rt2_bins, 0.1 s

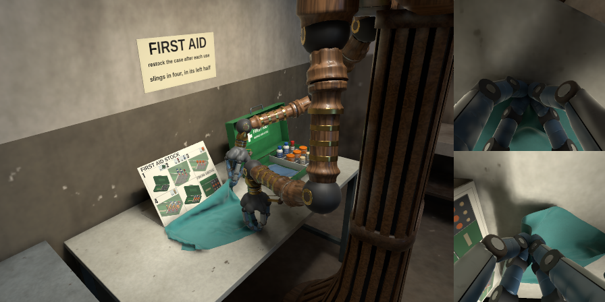R 593 -1 910, 2 36 -93, -68 69 25, 2, tips 0 -9 180, 8 3 183, -2 12 184, -11 -2 184. L 357 157 821, -5 -1 -100, -88 48 4, 0, tips 0 10 179, 14 -1 179, 2 -9 178, -12 3 177. Base. Camera -231 1122 1678, 56 -73 -40, -81 -59 -5

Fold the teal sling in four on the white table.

0 128 128 131 128 128 128 255 128 128 128 128 128 128 128 128 128 128 128 128 129 129 136 128 128 128 255 128 128 128 128 128 128 128 128 128 128 128 128 128 128 128
